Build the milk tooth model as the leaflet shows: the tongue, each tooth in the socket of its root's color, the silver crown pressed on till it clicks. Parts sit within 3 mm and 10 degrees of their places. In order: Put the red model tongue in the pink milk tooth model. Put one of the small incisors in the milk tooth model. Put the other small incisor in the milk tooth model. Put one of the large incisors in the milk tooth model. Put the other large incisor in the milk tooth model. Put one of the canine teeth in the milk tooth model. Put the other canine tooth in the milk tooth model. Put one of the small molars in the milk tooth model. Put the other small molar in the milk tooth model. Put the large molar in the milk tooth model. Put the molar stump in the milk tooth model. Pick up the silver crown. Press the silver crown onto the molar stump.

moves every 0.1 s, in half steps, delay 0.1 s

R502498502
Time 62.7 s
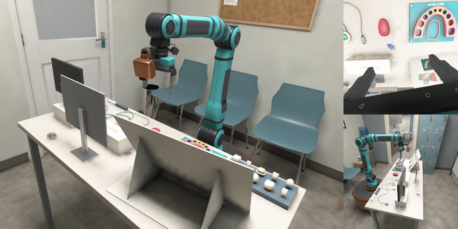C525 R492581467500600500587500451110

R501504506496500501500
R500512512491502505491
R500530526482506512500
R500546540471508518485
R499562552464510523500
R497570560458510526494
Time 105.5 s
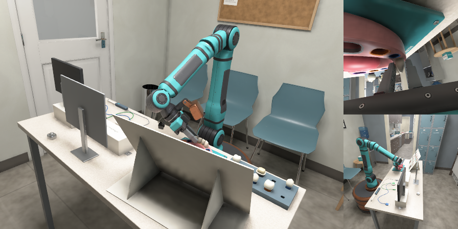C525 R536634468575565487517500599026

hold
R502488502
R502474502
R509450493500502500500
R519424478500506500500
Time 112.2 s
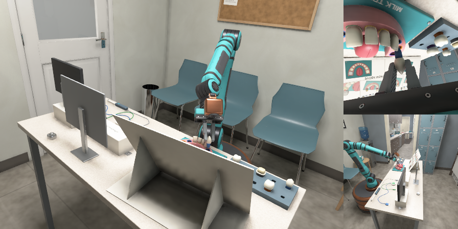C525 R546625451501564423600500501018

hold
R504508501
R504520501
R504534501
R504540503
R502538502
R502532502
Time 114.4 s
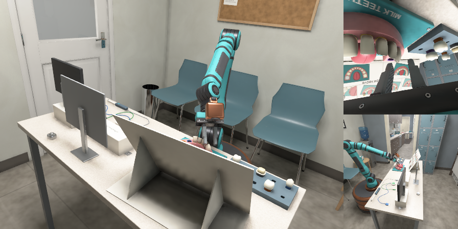C525 R547629450502565424600500503029

R607474432500462500500
R614488425500458500503
R618496424498456498500
R618498426498456498500
R618498426498456498500
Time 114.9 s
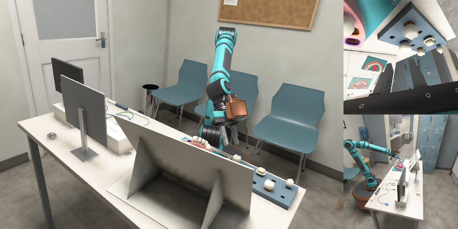C525 R567620437520565427596501527032

R617498428500456498500
R616498426500456498500
R616498426500456498500
R618500426498456498500
R615502428498456498500
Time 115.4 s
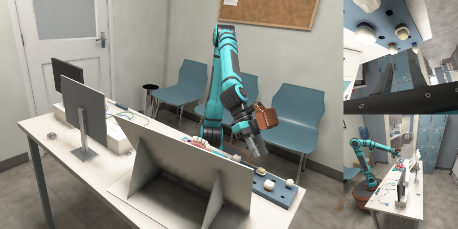C525 R590620422541565436584500554032

R609518433498460498500
R593536441498464498500
R566548461500476498500
R537546479500486498500
R515530494
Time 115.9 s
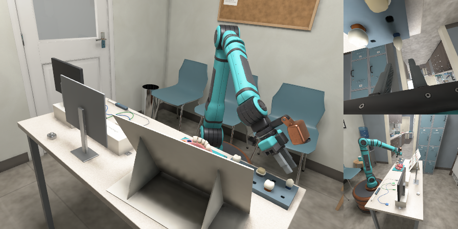C525 R611625408557565449567500574032

hold
R500504502498498500500
hold
hold
hold
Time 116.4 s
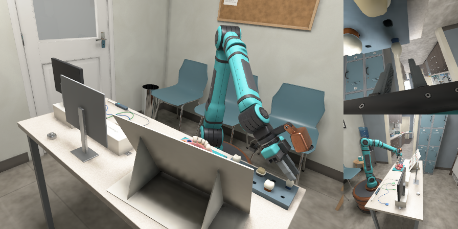C525 R613629407558564451565500576032

R498506502
R498516502
R498526502
R498532502
R498532502
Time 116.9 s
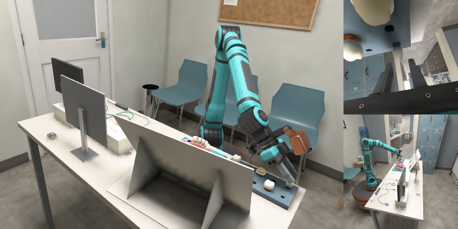C525 R613632407559564451565500576032

R498528502
R498518502
hold
hold
R499498504500500500468
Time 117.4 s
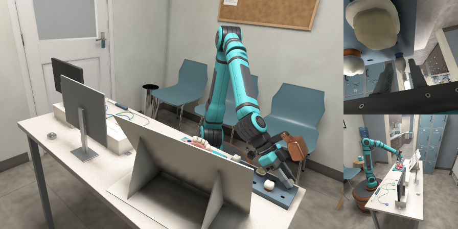C525 R613637407558564450565500576032

hold
hold
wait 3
R500482502
R500460502
R497424504500504500500
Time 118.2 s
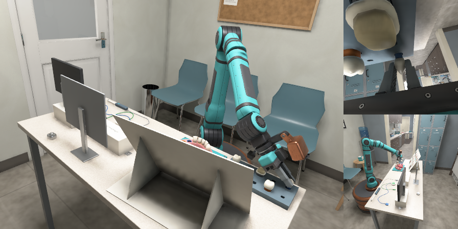C525 R613637407558564451565500576018

R491398509500508500500
R473394518500520500500
R455410532500532500500
R442438540498544500500
R435462545498550500500
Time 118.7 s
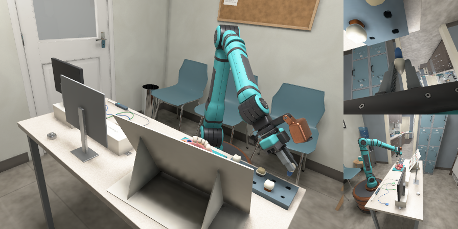C525 R609620409554565446571499571018

R433480545498552500500
R433492547500550500500
R433496547500550502500
R433498547500550502500
R435498547500552502500
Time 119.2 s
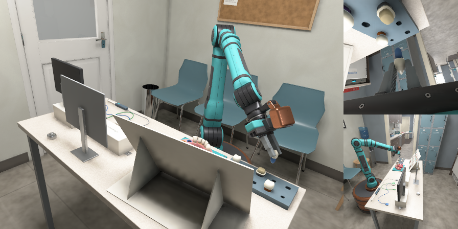C525 R596616418533564431591499542018

R433498547500552502500
R435500545500552502500
R435498545500550502500
R435500545500550500500
R435498547500550500500
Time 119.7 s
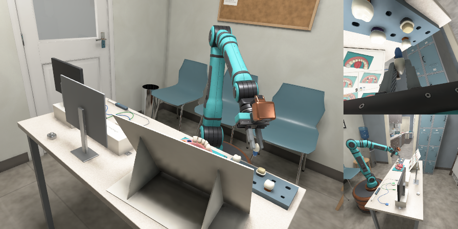C525 R583616427506564424600500508018

R433498547500550500500
R433498547500552502500
R433498547500552502500
R433498547500552502500
R432498549500552502500
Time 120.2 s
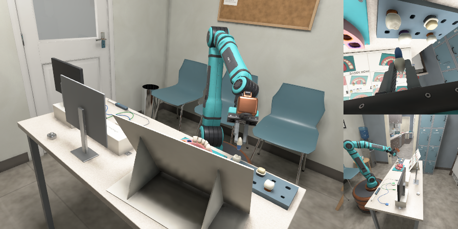C525 R569616437480564426596499474018

R432500549500552502500
R434500549502552502500
R434500549502552502500
R434498549502552502500
R434498549500552502500
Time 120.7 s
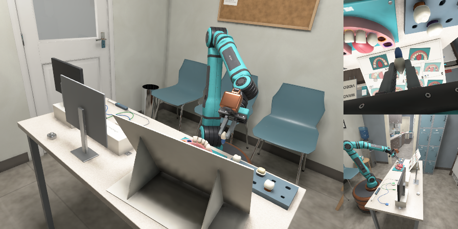C525 R556616446456564438581499442018

R434498551502552500500
R434500551502552500500
R434500551502552500500
R436500552502552502500
R436502552502552502500
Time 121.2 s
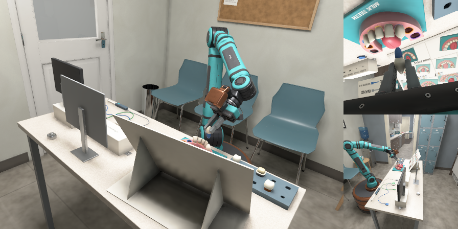C525 R542616456437565457556499417018

R436506550502550502500
R437520548502550500500
R441536546502548500500
R457548534502536500500
R477552523502522500500
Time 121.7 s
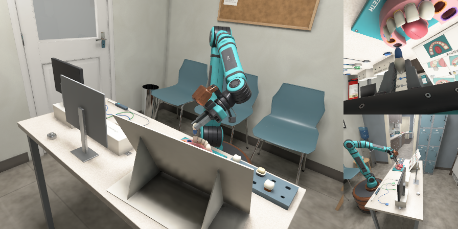C525 R529618465426564481524499403018

R490538511
hold
R500506502
hold
hold
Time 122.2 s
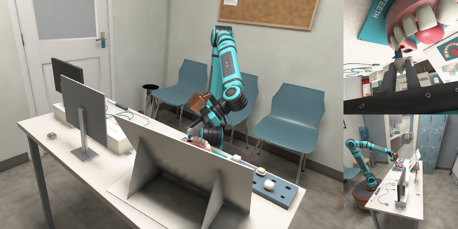C525 R526625468424564489514500401018

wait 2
R502508502
R502520502
R502532502
R502538502
R502538502
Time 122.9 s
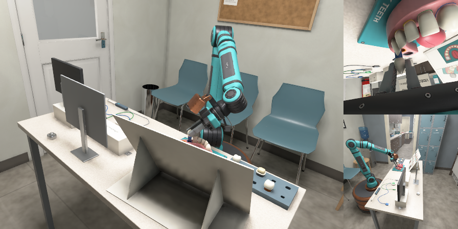C525 R526628468424564489515500401018

R502534502
R502524502
hold
hold
hold
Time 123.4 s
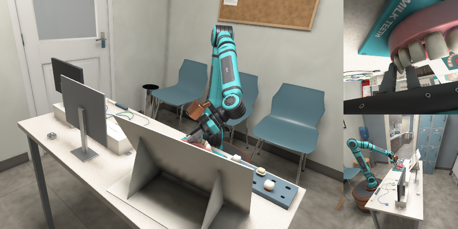C525 R526634468424564489515500401018

R502502500500500500511
hold
hold
hold
R500488502
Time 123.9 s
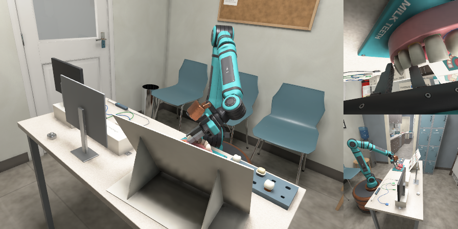C525 R527635468424564489515500401029

R500472502
R504450501500494500500
R511430495500486500500
R520430489500472500500
R529444484500462498500
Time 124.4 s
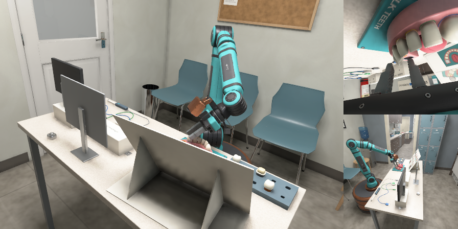C525 R527629468424564487517500401029

R533466480500454498500
R535480479500450498500
R538488477498448500503
R538490477498448500500
R540492477498448500500
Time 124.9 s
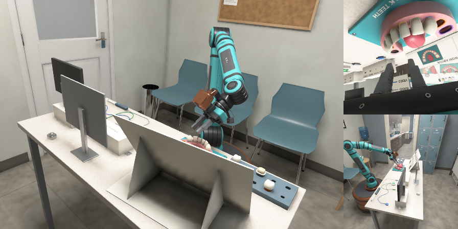C525 R533621464432565466546501411032

R537494479500448500500
R539498479500448498500
R539498479500448498500
R540498477498448498503
R538498477498448500500
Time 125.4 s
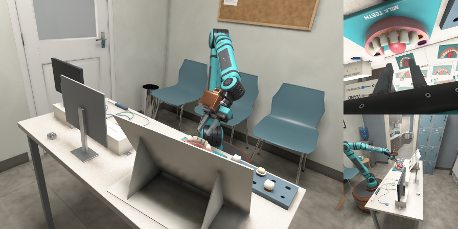C525 R541621459449566444574501433032

R539498479498446498500
R537500479500446498500
R539498479500448498500
R537498479500450500500
R535498481500452500500
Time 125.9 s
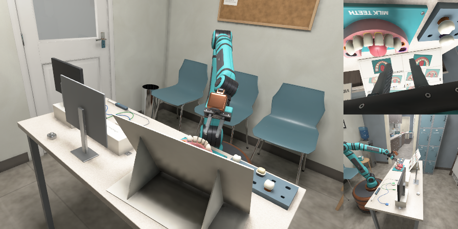C525 R548621454473566430593500464035

R535498481500454500500
R535498481500454500503
R537498479500452500500
R537498479500448500500
R539496479498448498500
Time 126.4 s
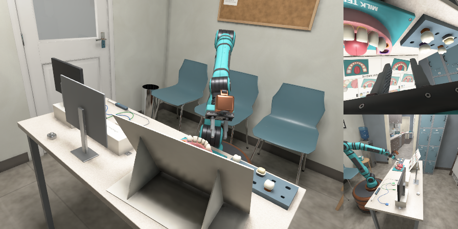C525 R556621450497567426600501496038

R539496479498446498500
R541496480498448498500
R541498480500448500500
R539498481500448500500
R539502481500448500503
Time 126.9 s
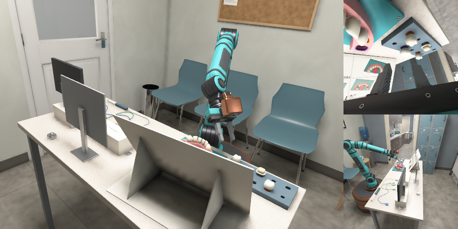C525 R563620446524566429595500532038

R539506483500448500500
R539510481500448500500
R539520483502448500500
R534530485502452500500
R528540490502462500500
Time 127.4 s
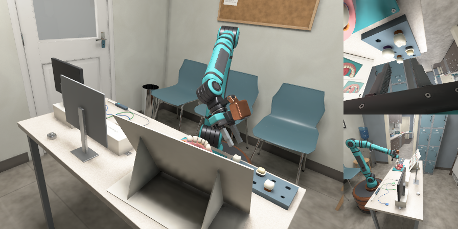C525 R571622442547567442578501563041

R517542494500476498500
R510530497500488498500
R504516501
R502504502500498500500
hold
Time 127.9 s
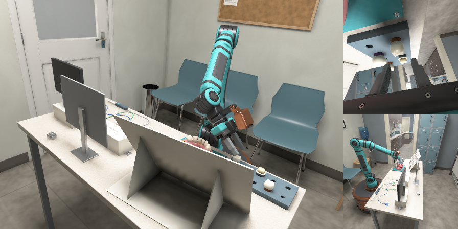C525 R575629440557567452565500576041

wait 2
R500506500
R500516500
R500528500
R500534502
R500532502
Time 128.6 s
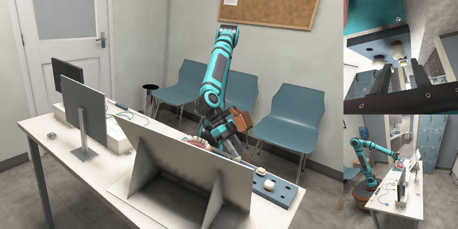C525 R575632440557567452565500576041

R500528502
R500518502
hold
hold
R500498502500500500460
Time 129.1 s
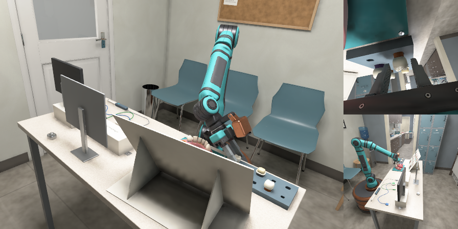C525 R575637440557567452565500576041

hold
hold
hold
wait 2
R500482500
R500462502
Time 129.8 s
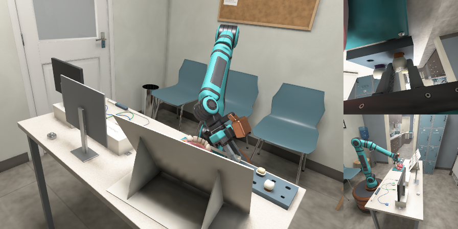C525 R575637440557567452565500576025

R498428502500504500500
R493404503500508500500
R483402504500520500500
R471418506500534500500
R461442507498544500500
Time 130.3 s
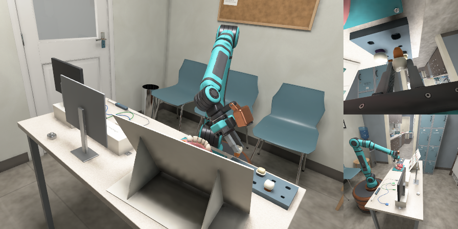C525 R574624440555567450568499574025

R456462508498548500500
R457476506498550502500
R457484506500550502500
R457490506500550502500
R454494508500550500500
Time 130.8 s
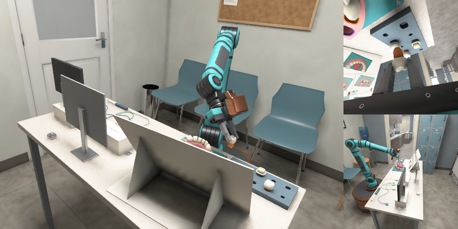C525 R565616441536567435588500548025

R454498508500550500500
R454500508500550502500
R456500508500550502500
R456502508500550502500
R456504510500550502500
